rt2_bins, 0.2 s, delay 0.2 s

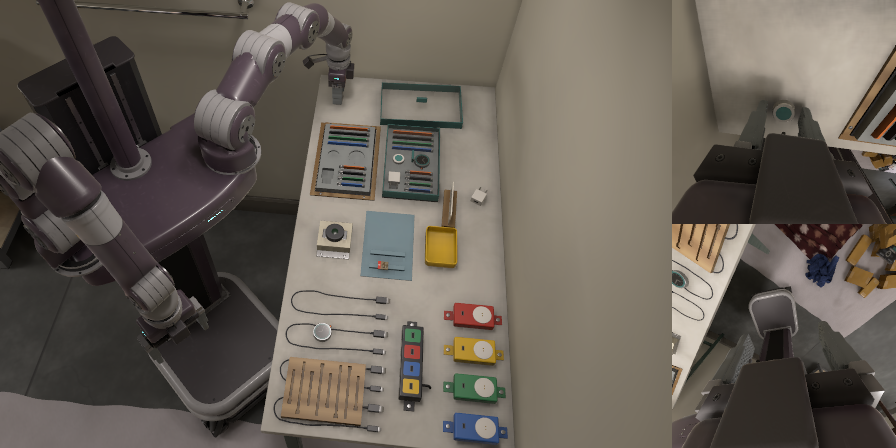R 320 -135 1053, 0 0 -100, 0 -100 0, 94. L -130 679 840, 1 0 -100, 67 -74 1, 46. Base. Camera 853 -194 2146, -41 36 -84, 66 75 0

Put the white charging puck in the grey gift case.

0 128 128 128 128 128 128 0 128 128 128 128 128 128 191 128 128 128
